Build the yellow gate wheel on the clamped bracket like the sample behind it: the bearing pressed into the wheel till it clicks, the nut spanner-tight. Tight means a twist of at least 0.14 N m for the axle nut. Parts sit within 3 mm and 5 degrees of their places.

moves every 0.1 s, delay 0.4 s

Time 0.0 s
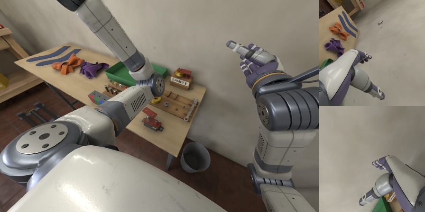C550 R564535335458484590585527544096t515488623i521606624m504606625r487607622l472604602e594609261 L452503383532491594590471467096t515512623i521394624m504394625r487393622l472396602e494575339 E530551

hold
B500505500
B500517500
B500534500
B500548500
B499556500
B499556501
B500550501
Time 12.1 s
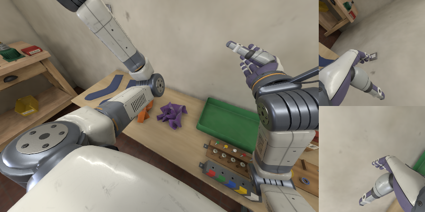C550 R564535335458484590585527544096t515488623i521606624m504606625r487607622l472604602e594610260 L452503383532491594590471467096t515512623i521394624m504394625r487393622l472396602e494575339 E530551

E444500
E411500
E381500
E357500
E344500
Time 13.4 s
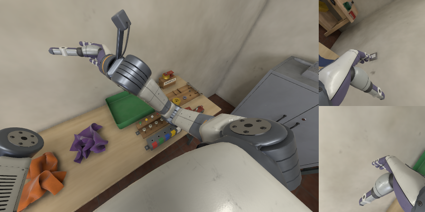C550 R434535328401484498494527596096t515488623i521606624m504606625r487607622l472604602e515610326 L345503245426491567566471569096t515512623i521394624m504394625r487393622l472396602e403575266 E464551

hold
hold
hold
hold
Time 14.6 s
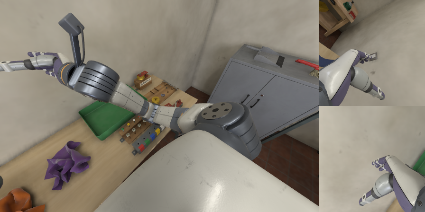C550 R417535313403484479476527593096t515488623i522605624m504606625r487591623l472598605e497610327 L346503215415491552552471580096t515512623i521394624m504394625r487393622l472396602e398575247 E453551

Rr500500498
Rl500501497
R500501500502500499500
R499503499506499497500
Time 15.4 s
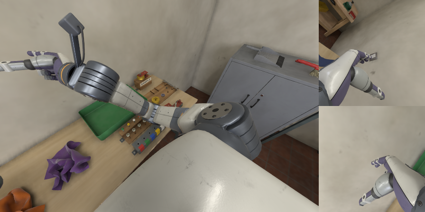C550 R417535313403485479476526593096t515488623i524605624m506606625r490540566l478539560e497609327 L346503215415491552552471580096t515512623i521394624m504394625r487393622l472396602e398575247 E453551

R500518502524498487500e523484527
R501523505527498485500e527481529
R502527508529498483500e531478530
R505532513531498480500e535475530
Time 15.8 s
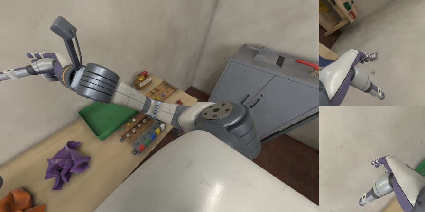C550 R417539313403497476476512596096t515488623i524605624m506606625r490540566l478539560e501607333 L346503215415491552552471580096t515512623i521394624m504394625r487393622l472396602e398575247 E453551

R509535520532498478500e539471529
R514538526532499476500e542469527
R519541534532499474500e547466525
R525541540530500473500e549465520
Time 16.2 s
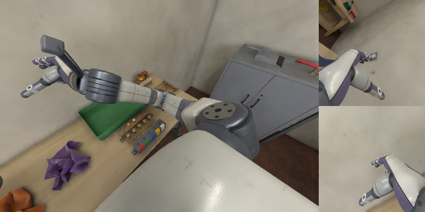C550 R417549314406525478473482594096t515488623i524605624m506606625r490540566l478539560e511600344 L346503215415491552552471580096t515512623i521394624m504394625r487393622l472396602e398575247 E453551

R532541545528500472500e553464515
R539539549527500471500e555464510
R547537552525501470500e557464505
R553534553522502470500e558466500
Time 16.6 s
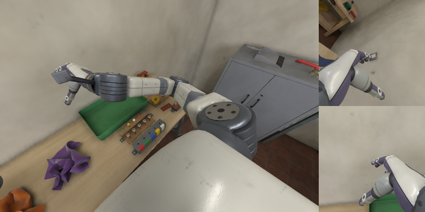C550 R422565325420560495460453579096t515488623i524605624m506606625r490540566l478539560e528588355 L346503215415491552552471580096t515512623i521394624m504394625r487393622l472396602e398575247 E453551

R558531551519502471500e555469493
R563529549515502472500e554471487
R565525544512502473500e554473484
R567522540509503474500e550476481
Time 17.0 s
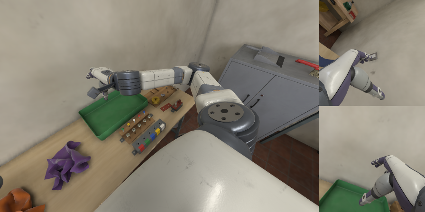C550 R438582345449583523440446559096t515488623i524605624m506606625r490540566l478539560e550574360 L346503215415491552552471580096t515512623i521394624m504394625r487393622l472396602e398575247 E453551

R566519533507503477500e545483477
R566517528505503479500e543486475
R562516521503502481500
R557514516501502484500
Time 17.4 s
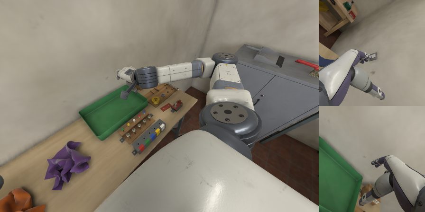C550 R464594366484588544423461550096t515488623i524605624m506606625r490540566l478539560e572562355 L346503215415491552552471580096t515512623i521394624m504394625r487393622l472396602e398576247 E453551

R550512512500502486500
R544511508499502488500e524495478 Le500501500
R536509505499502491500e519499482
R528507503499502494500e515500484
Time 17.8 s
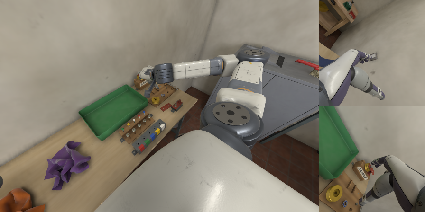C550 R491601378511586551416481551096t515488623i524605624m506606625r490540566l478539560e590555345 L346503215415491552552471580096t515512623i521394624m504394625r487393622l472396602e398575247 E453551

R521506501499501495500e511499489
R513504501
R506502500499500498500
R502500500
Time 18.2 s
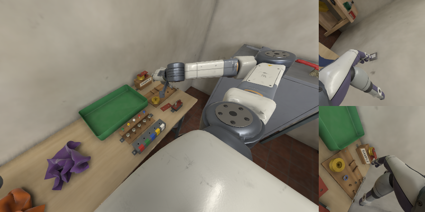C550 R510606382526583550415495553096t515488623i524605624m506606625r490540566l478539560e600553336 L346503215415491552552471580096t515512623i521394624m504394625r487393622l472396602e398575247 E453551

hold
hold
hold
R487517502491503507500t500506501i500491501m500493500
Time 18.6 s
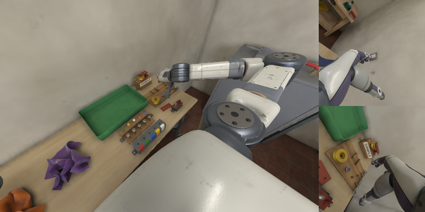C550 R516608382531582549416500554096t515488623i524605624m506606625r490540566l478539560e603553333 L346503215415491552552471580096t515512623i521394624m504394625r487393622l472396602e398575247 E453551

R474535504482507513500t500512501i500486501m500488500
R467546506476508517500t500513501i500492500m500488500
R467547506476508518500t500506500i500496500m500495500
R468545505477508519500
R471543503479508518500t500507501i500495501m500497500r500500499l501500499
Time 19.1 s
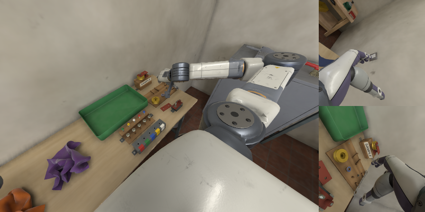C550 R515609382529584545416500554096t515489623i524602625m506604625r490540566l478539560e602553334 L346503215415491552552471580096t515512623i521394624m504394625r487393622l472396602e398575247 E453551

R481528502487506512500t500501500i499500500m500499500r499500500l501500500
Rt500506500i500498500m500497500r500500499l500500499
R499500501t500498500i500501500m500499500r500500501l500500501
Rt500498500
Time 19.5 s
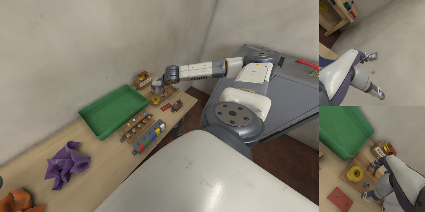C550 R501628383510599512423500564077t515501624i524592625m506594625r490540566l478539560e593555343 L346503215415491552552471580096t515512623i521394624m504394625r487393622l472396602e398575246 E453551

Ri500501500
R500500500
R500502500
R500512500
